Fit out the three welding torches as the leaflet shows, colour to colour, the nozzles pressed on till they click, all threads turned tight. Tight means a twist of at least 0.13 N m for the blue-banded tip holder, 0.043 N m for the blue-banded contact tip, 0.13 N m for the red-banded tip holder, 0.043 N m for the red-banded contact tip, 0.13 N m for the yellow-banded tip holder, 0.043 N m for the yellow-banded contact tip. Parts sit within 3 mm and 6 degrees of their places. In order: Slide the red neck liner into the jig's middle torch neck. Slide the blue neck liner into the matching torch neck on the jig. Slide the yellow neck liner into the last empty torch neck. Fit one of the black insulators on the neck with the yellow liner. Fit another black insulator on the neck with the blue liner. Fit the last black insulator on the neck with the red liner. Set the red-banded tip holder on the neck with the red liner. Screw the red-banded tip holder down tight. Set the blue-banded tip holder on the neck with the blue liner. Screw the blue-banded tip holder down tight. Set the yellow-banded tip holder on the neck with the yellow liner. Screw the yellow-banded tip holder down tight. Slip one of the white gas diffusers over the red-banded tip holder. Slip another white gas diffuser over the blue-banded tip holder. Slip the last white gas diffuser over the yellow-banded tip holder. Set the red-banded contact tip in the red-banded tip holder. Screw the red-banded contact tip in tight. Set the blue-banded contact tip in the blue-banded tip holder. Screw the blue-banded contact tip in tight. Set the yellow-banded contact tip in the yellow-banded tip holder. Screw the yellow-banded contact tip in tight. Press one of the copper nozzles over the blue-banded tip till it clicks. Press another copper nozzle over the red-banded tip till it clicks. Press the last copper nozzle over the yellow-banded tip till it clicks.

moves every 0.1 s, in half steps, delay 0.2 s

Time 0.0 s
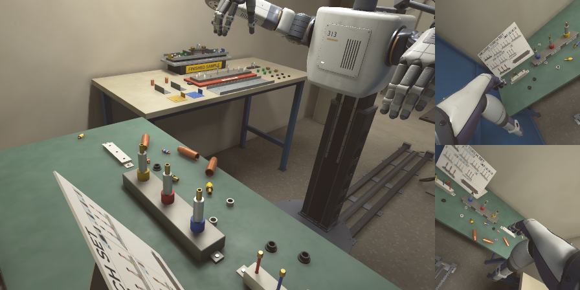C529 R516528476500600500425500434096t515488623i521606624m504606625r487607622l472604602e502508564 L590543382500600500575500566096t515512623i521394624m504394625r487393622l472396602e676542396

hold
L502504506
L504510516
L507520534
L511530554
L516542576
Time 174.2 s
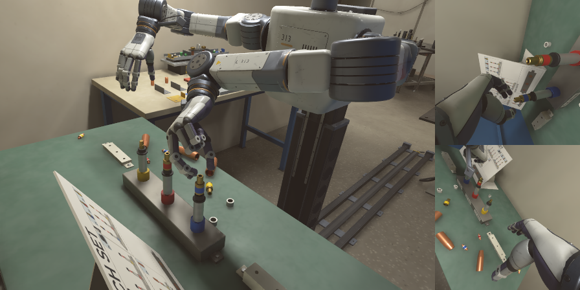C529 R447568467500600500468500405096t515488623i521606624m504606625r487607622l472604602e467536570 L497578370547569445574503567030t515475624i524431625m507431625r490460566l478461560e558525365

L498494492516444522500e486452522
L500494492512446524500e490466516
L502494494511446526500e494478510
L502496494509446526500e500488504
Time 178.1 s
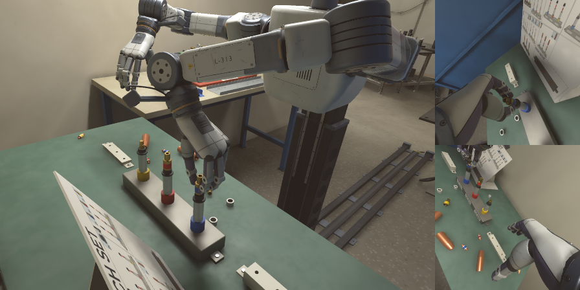C529 R448568467500600500468500405096t515488623i521606624m504606625r487607622l472604602e467535570 L497587369500600500426500567015t515468625i524438626m506438626r490460566l478461559e555515370

L500500500500518500500t501494498i499505498m500502498r500500499
L500500500500532500500t501490497i499507498m500503498r500500497l501500497
L500500500500556500500i499506498e526476487
L500500500500580500500m500504499r500500497
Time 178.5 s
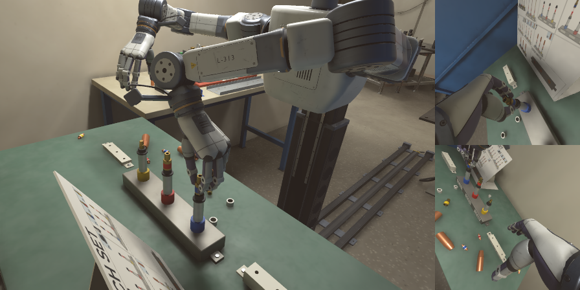C529 R448568467500600500468500405096t515488623i521606624m504606625r487607622l472604602e467535570 L497587369500600500433500574013t515468624i524439626m506440625r490460565l478461559e555514369

L502500500500602500500r500500497l501500498
L502500500500614500500t501490497i499506498m500505498l501500498e573474463
L502500500500618502500t501489497i499507498r500500497l500500498
L500500500500618502500t501488497r500500497l500500498e595488458
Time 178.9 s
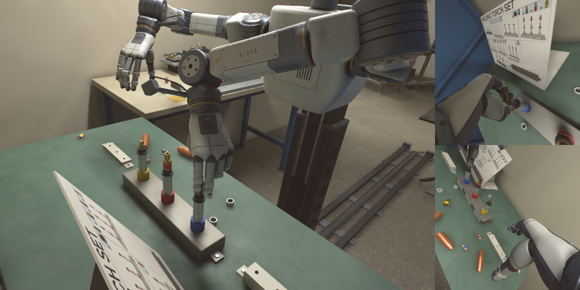C529 R448568467500600500468500405096t515488623i521606624m504606625r487607622l472604602e467536570 L497587369500600500486500599012t515467624i524440626m506440625r490460561l479461556e563510365

L500500500500618500500l500500498
L500500502500616500500r500499498l500499498e595504466
L502500502500606502500t500488496l500499498
L502500502502596502500e564502485
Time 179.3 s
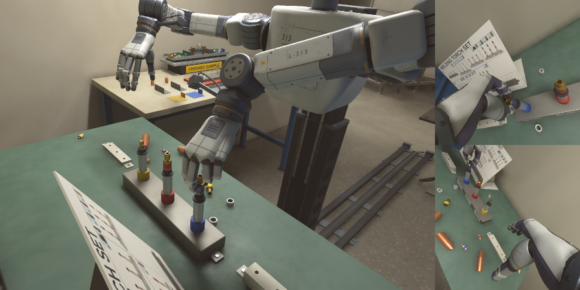C529 R448568467500600500468500405096t515488623i521606624m504606625r487607622l472604602e467536570 L498587369501600500564500577011t515466624i524440626m507440625r490460559l479460553e581507357

L500500502502586500500t500489496m499506497r499499499l500499499
L500500500502576500500e526496497
L500500500502566500500e520518492
L500500500500564500500r500499499l500499499e520552484
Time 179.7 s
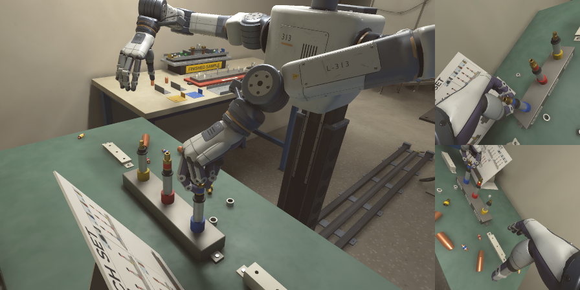C529 R447568467500600500468500405096t515488623i521606624m504606625r487607622l472604602e467535570 L498587369501600500598500522011t514466624i524440626m506440625r490459557l478459552e595508353

L500500500500566500500t501491498m500505498e520584478
L500500500500570500500t501493498i499505498m500504499r500499499e508598482
L500498500500576502500r500499499e494594490
Re500500500 L500498500500584502500t501491497i499506498e472592499
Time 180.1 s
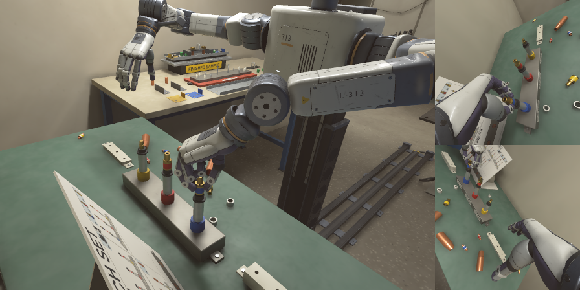C529 R448568467500600500468500405096t515488623i521606624m504606625r487607622l472604602e467536570 L498587369501600500597499476011t514466624i524440626m506440625r490458556l478458551e599517350

L500500500500600500500t501493498
L500500500500614500500
L500500500500618500500t501491497i498506498
L500500500500612500500t501493498
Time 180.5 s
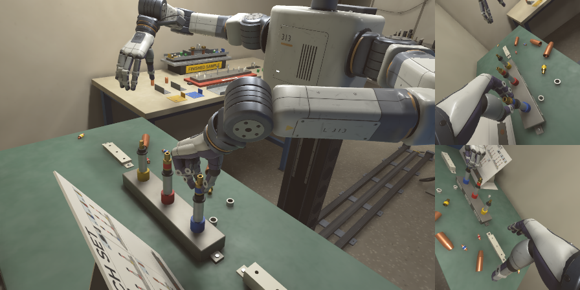C529 R447568467500600500468500405096t515488623i521606624m504606625r487607622l472604602e467535570 L497587368500600500564500423011t515466624i524440625m506440625r490457556l478458551e594534350

L500500500500596500500i499505499e403492536
L500500500498568500500t501491498
L500498500498534498500t500489497i499506498m501504498
L502500500498510498500
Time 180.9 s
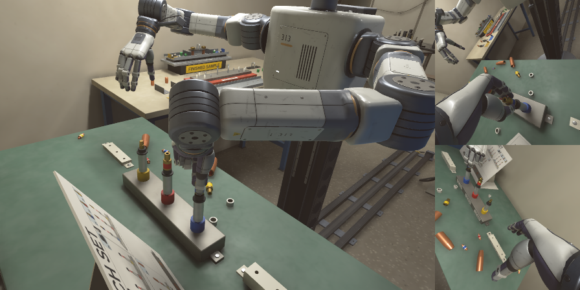C529 R447568467500600500468500405096t515488623i521606624m504606625r487607622l472604602e467536570 L497587369499600501497501400011t515467624i524440626m506441625r490457556l478458550e574538356

hold
hold
Lt500494498i499503499m500502499
L500500498500496500500t500499500i500501500m500501500
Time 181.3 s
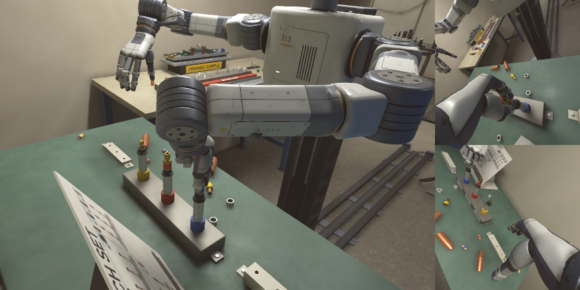C529 R447568467500600500468500405096t515488623i521606624m504606625r487607622l472604602e467536570 L497587369500600500489500401011t515467624i524441625m507441625r490457556l478458550e569536358

L500500498500480500500t500502500i500498500m500498500
L502500500500460500500t500504500i500496500m500496500
L502500500500428500500e571496469
Re500496498 L502500500500402500500
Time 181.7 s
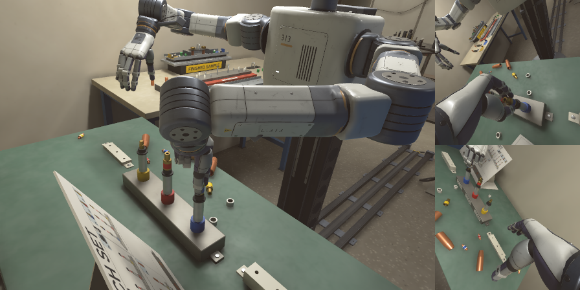C529 R447568468500600500468500405096t515488623i521606624m504606625r487607622l472604602e467536570 L497587369500600500498500400015t515469624i524439626m507439625r490457556l478458550e571537357

L502498500500386502500i500498500m500499500r500502502l500501501
L502498502500386502500i500499500r500502506l501502505
L502500502500398502500r500501505l500502504e582474484
Re500502500 L500498502500410502500r500501503l501502504e556458493
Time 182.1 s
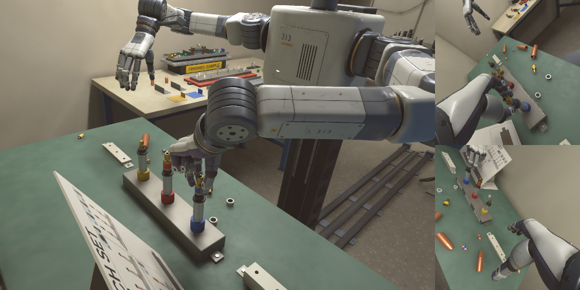C529 R448568467500600500468500405096t515488623i521606624m504606625r487607622l472604602e467535570 L497587368501600499561499421020t515471624i524436625m507436625r490459557l478459551e587534351

L500500502500418502500r500500505l500501504
L500502502500420502500l501501504
L500498502502424502500r500500504
L502500502502424500500e496486502
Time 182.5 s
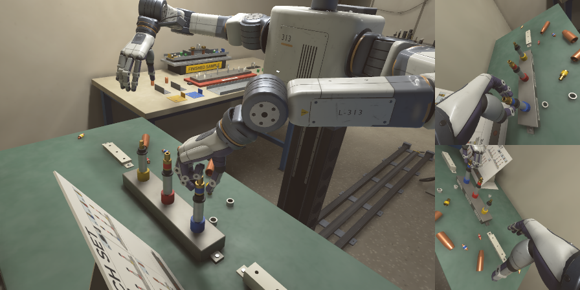C529 R447568467500600500468500405096t515488623i521606624m504606625r487607622l472604602e467536570 L498587369501600499596499473021t515471624i524436625m507436625r490460563l478461557e600527349

L500500502500420498500l500500501
L498500500500416500500
L496500500498408500500
L498500502500396500500
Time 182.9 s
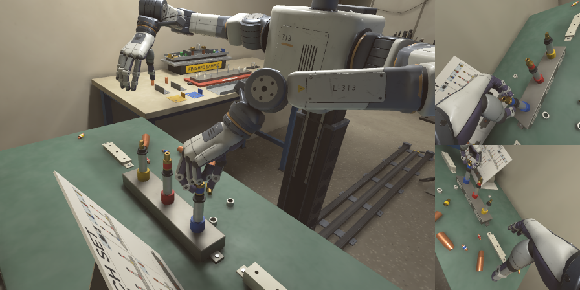C529 R448568467500600500468500405096t515488623i521606624m504606625r487607622l472604602e467535570 L498587369501600500596499527021t515471624i524436625m507435625r490460566l479461559e600523349

L498500502500386500500
L498500500500384500500e397498530
L498500500498384498500
L498500500500382496500e397506542
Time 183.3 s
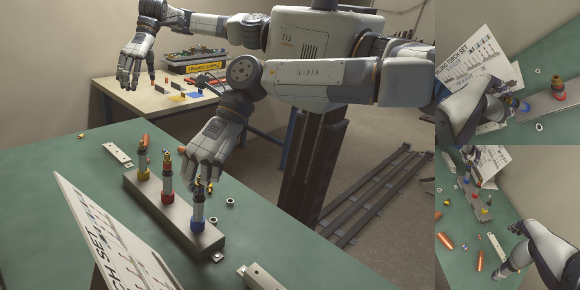C529 R448568467500600500468500405096t515488623i521606624m504606625r487607622l472604602e467535570 L498587369499600501554500584021t515471624i524436625m507436625r490460566l479461559e588523351

L498502502500382496500e403486550
L500502502500382496500e407458560
L500500502500392496500e419444564
L500498502500408498500e441462551
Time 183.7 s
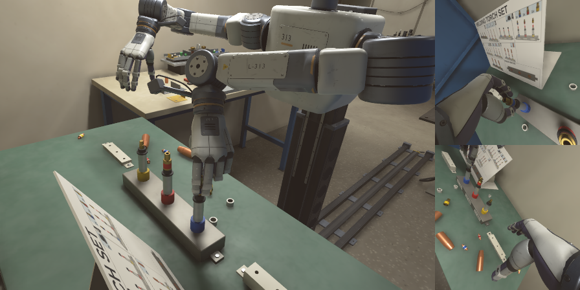C529 R448568467500600500468500405096t515488623i521606624m504606625r487607622l472604602e467535570 L497587369499600500476500597021t515471624i524436625m507436625r490460566l479461559e568523359

L498498500500436500500
L500500500502468500500
L502502500502490498500
hold
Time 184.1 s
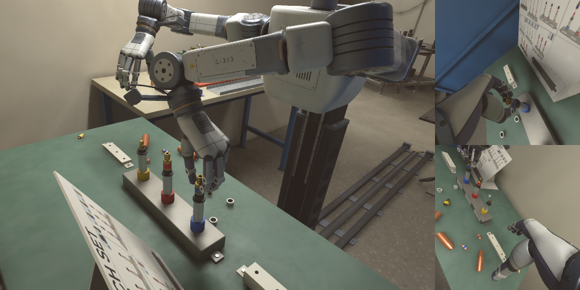C529 R447568468500600500468500405096t515488623i521606624m504606625r487607622l472604602e467535570 L497587369499600499427500569021t515471624i524436625m507436625r490460566l479461559e556516369

hold
L498498500t500495500i500505500m500505500
L498500498500502500500
L500500498500504500500i500505500m500505500
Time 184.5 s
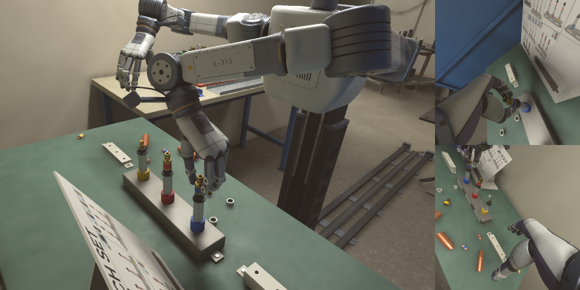C529 R448568467500600500468500405096t515488623i521606624m504606625r487607622l472604602e467535570 L497587369500600500426500567021t515471624i524436625m507436625r490460566l479461559e555517370

L500500500500508500500t500496500i500501500m500501500
L500500500500518500500t501496499i499502499m500502499e506488498
L500500500500532500500t501491497i499505498m499504498r500500498l500499498
L500500500500556502500t501488496i499507498m499507497r500500497l501500497
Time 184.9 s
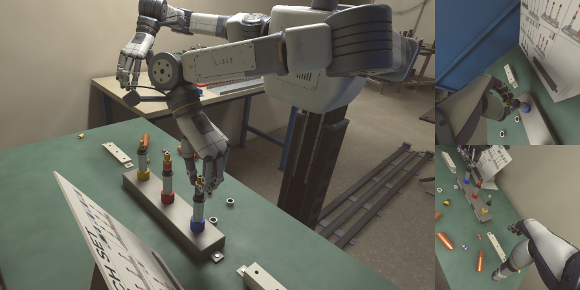C529 R448568467500600500468500405096t515488623i521606624m504606625r487607622l472604602e467535570 L497587369500600500429500570014t515468625i524439626m507439626r490460566l479461559e555516369

L500500500500580502500i499507498l501499497
L502500500500602500500t500492498i499505499m500504499r500500497l501499497e559468469
L502500500500614500500m500504498r500500497
L502500500500618500500t500490497i499505498m500504498l500500498e587478458
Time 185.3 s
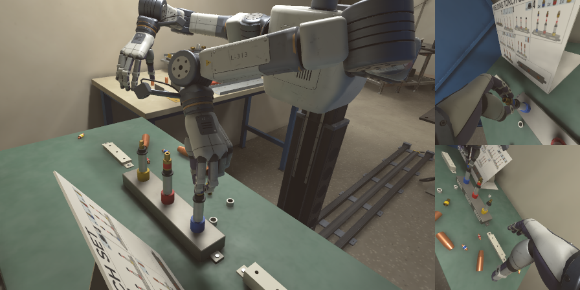C529 R448568467500600500468500405096t515488623i521606624m504606625r487607622l472604602e467535570 L497587369500600500466500594011t516467624i524440625m506441625r490460563l479461557e560513366

L502500500500620500500t499488497i499507498m500505498r500500497l500500498
L502500500500620500500t499488496l500500498e601498460
L502500500502616500500r500499497l500499498
L502500500502606502500l500499498e586510474
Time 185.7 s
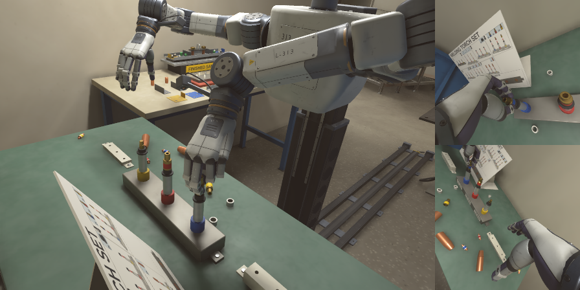C529 R447568467500600500468500405096t515488623i521606624m504606625r487607622l472604602e467535570 L497587369501600500537500593011t516467624i524440625m506441625r490460560l479460554e577508358

L502502500502596502500m500506497e566502485
L502500500502586500500r499499499l500499499e544492493
L502500500502574500500
L500500498502566502500
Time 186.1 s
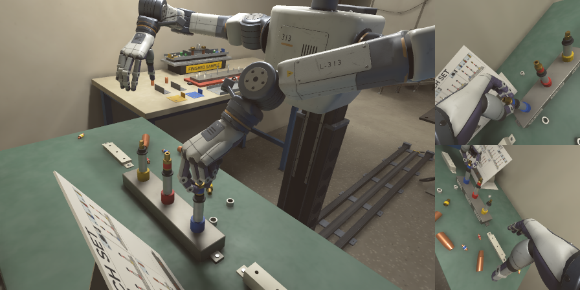C529 R448568467500600500468500405096t515488623i521606624m504606625r487607622l472604602e467535570 L498587369501600499594500534011t515466624i524440626m506440625r490459557l478459552e593509353

L500500498502564502500t500490497i498507497m500507497r500499499e518540488
L500500498500566500500e516574482
L500500498500570500500t500491497i499506498m500506498r500499499e508596482
L500500498500574500500t500493498i499505499m500505499e496600488
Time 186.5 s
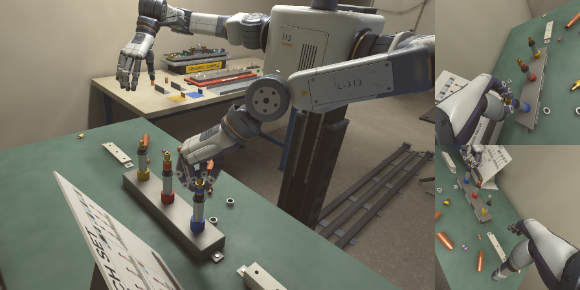C529 R448568467500600500468500405096t515488623i521606624m504606625r487607622l472604602e467535570 L498587369500600500599500487011t515466624i524441625m506440625r490458556l478458551e598512352

L500500498500582500500t500492498e474590497
L500500498500596500500t500491497i498506498m500505498
L498500498500608500500
L498500498500616500500t500490497m500506497
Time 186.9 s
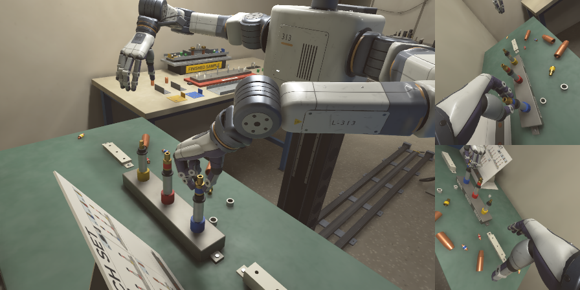C529 R448568467500600500468500405096t515488623i521606624m504606625r487607622l472604602e467535570 L498587369500600500578499438011t515466624i524440626m506440626r490457556l478458551e597531349

L498500500500612500500t500489496i499507497m500506497e391506534
L498500500500596500500
L498498500498570500500e429486531
Re502492502 L500498500498538500500i499506498m500505498
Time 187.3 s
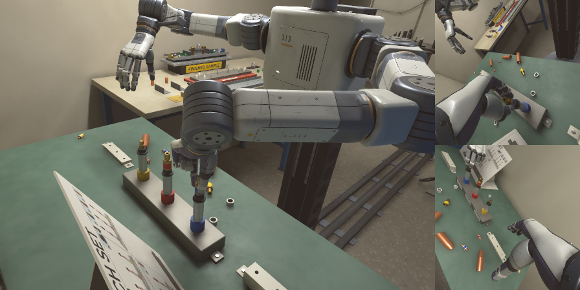C529 R448568467500600500468500405096t515488623i521606624m504606625r487607622l472604602e467536570 L497587369500600501513501401011t515467624i524441625m506441625r490457556l478458551e579537354

hold
Lt499490497m500504498
Lt499491498i499504499m500504499
Lt499495499i499502500m500502500
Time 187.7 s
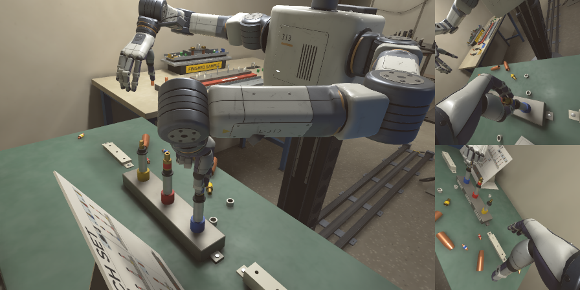C529 R448568467500600500468500405096t515488623i521606624m504606625r487607622l472604602e467536570 L497587369499600501488501401011t515467624i524441625m506441625r490457556l478458551e570536358

Lt500499500i500501500m500501500
L500500500500492500500t500502500i500499500m500498500
L500500500500476500500t500503499i500498499m500497499e520494488
Re500500500 L500500498500450500500
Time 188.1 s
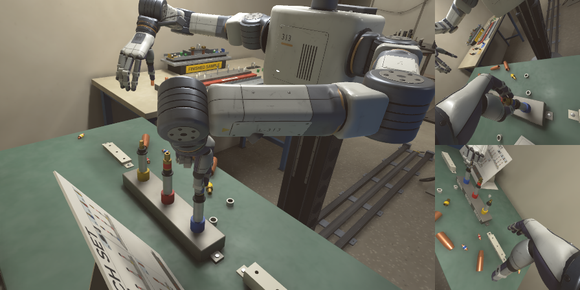C529 R448568467500600500468500405096t515488623i521606624m504606625r487607622l472604602e467536570 L497587369500600500489500401013t515468624i524440626m506440626r490457556l478458551e570536358

L502500498498420500500t500501500
L502500498500396500500t500499500i500499500
L504502500500384500500
L502500500502386502500t500499500e596476478
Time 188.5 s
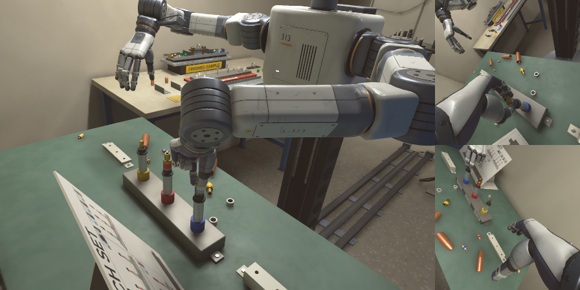C529 R447568467500600500468500405096t515488623i521606624m504606625r487607622l472604602e467536570 L497587368500600499530499405018t515471624i524438625m506437625r490457556l478458551e578534354

L500498502502400502500e570452489
L500500502500410502500
L500500502500418500500
L500498502500424502500i500499500m500499500r500501501l500501501
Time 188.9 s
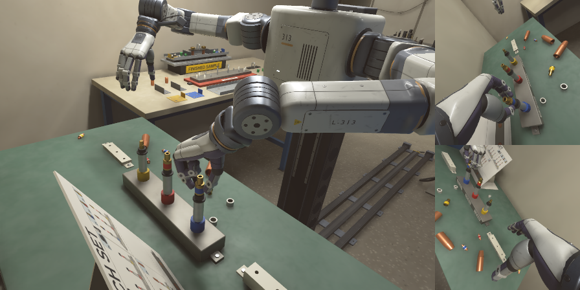C529 R448568467500600500468500405096t515488623i521606624m504606625r487607622l472604602e467536570 L498587369501600500587499450017t515469624i524437625m506437625r490457556l478458551e596529349

L502500502500426500500t500501500r500502503l500500502e506470502
L502502502500424500500r500502506l500500503e498490500
L498500502500420500500i500499500l500501503
L498500502500416502500r500500504l500501503
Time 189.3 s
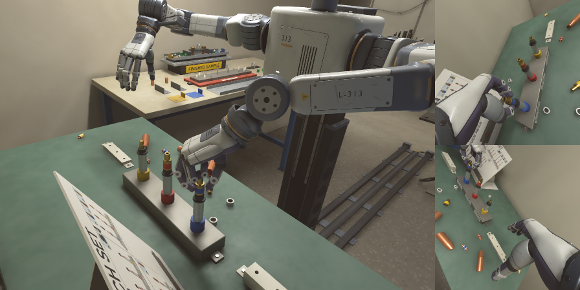C529 R448568467500600500468500405096t515488623i521606624m504606625r487607622l472604602e467536570 L498587369501600500600499495018t515470624i524437625m506436625r490459557l478459552e600521350

L496498500500406500500r500500502
L498500500500394500500e424494516
L496500500498386500500r500500502l501500501
L498500500498384498500t500501501r500500502l501500502e397496532
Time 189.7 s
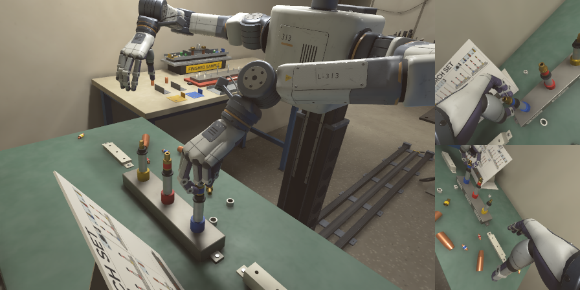C529 R448568467500600500468500405096t515488623i521606624m504606625r487607622l472604602e467536570 L498587369500600501580499560019t515470624i524436625m506436625r490460563l478460556e595521350

L498502500500384498500r500500502
L498500500500382498500r500500502e403506542
L500502502500382496500l500501501e407490550
L500502502500384496500e409464562
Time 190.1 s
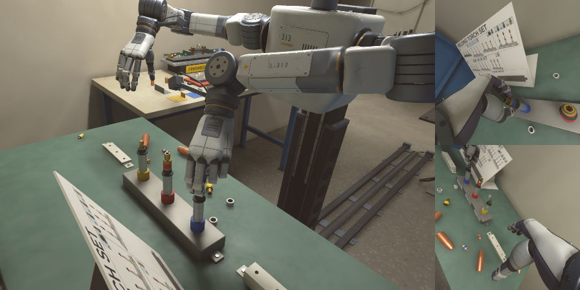C529 R447568467500600500468500405096t515488623i521606624m504606625r487607622l472604602e467536570 L497587369499600500512500599020t515471625i524436625m506436625r490460565l479460558e576521356

L498500502500394498500e427456559
L498496500500410498500l500500501
L500496500502442498500e466502525
L502500500502474498500l501500501
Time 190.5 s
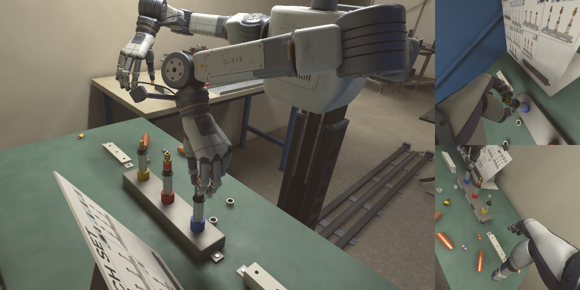C529 R447568467500600500468500405096t515488623i521606624m504606625r487607622l472604602e467536570 L497587369499600499440500580021t515471625i524436625m506436625r490460566l478461559e559516367

hold
L500500502500500500500
hold
hold
